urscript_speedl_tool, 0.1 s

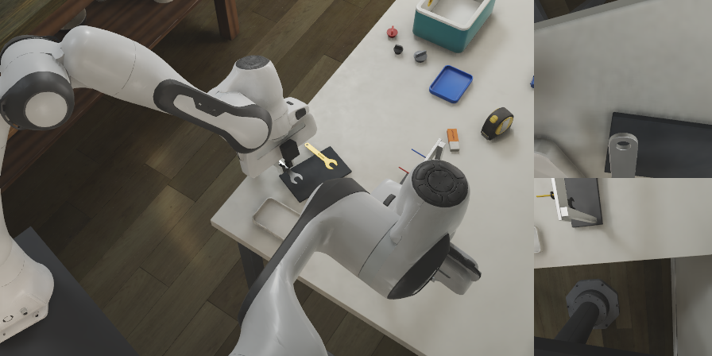R 160 978 463, -1 99 13, 75 9 -66, 80. L -48 1290 852, 19 94 -30, 76 5 65, 11. Camera 1347, -6 84 53, 100 7 0

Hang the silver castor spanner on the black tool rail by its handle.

speedl(in_tool([0.000, 0.001, 0.000, 0.00, 0.00, 0.00]), a=5) # right
rq_move(0) # right
speedl(in_tool([-0.072, 0.013, -0.078, -0.03, -0.13, -1.23]), a=5) # left
rq_move(255) # left
